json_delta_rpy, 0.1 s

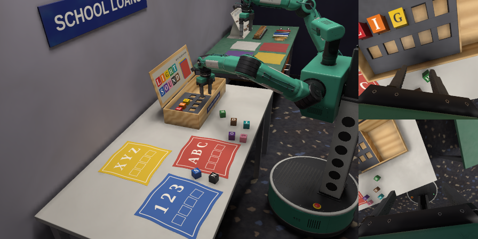R 577 -31 432, 0 0 -100, 0 -100 0, 110. L 624 369 149, 0 0 -100, -22 -98 0, 54. Base. Camera -289 1719 961, 55 -65 -52, -79 -61 -7

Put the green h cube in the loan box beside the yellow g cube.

{"left": {"position": {"x": -5.2, "y": -1.8, "z": -0.1}, "rotation": {"roll": 0.0, "pitch": 0.0, "yaw": 3.7}}}
